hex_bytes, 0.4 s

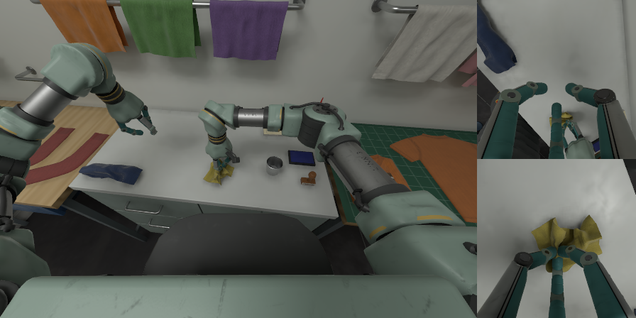R -69 523 379, -1 100 0, -97 -1 -24, 2, tips 0 -8 147, 9 5 147, -7 6 147. L -322 375 429, 4 97 25, 1 -25 97, 34, tips 0 25 147, 22 -12 146, -22 -12 147. Base. Head 0 52. Camera 973, 0 79 62, 100 0 0

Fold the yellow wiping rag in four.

7347D281980580D66CEBF800800800800800800800800800800800800800800800C23800800800800800800800800800800800800800800
